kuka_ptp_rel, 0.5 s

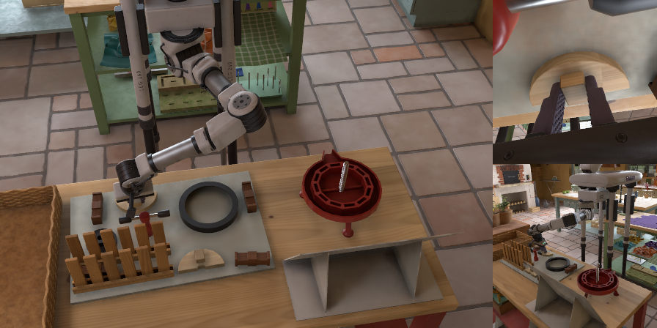R joints -29 99 108 116 69 71 -84, 554 -199 49, -34 -3 -94, 10 -100 0, 25. Torso joints 677. Base. Camera 1698 -50 1439, -66 11 -74, 16 99 0

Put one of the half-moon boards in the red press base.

PTP_REL {A1 -12.24, A2 6.29, A3 -7.58, A4 3.91, A5 -6.89, A6 6.61, A7 7.83}
GRIP(0.0)
